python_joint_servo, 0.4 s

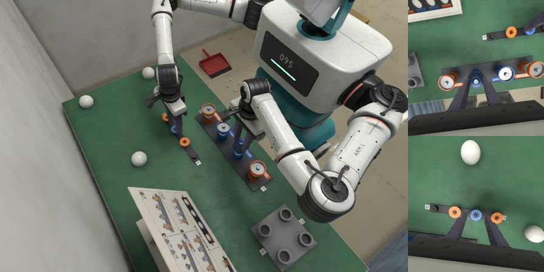R joints 99 44 -112 110 -89 74 -115, 424 -192 49, 0 0 -100, 0 -100 0, 54. L joints 92 20 -90 126 -88 89 -74, 282 33 111, 0 0 -100, 0 -100 0, 39. Torso joints 359. Base. Camera 639 329 848, -30 -44 -85, -84 54 1
right.servo_j([1.729, 0.769, -1.949, 1.922, -1.552, 1.284, -2.011])
right.gripper.move(0.054)
left.servo_j([1.598, 0.344, -1.571, 2.200, -1.543, 1.560, -1.287])
left.gripper.move(0.039)
torso.move(0.359)
base.move(0.000, 0.000, 0.000)

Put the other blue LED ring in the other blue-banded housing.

right.servo_j([1.686, 0.761, -1.967, 1.916, -1.603, 1.245, -1.997])
left.servo_j([1.573, 0.346, -1.602, 2.199, -1.586, 1.542, -1.288])
left.gripper.move(0.030)
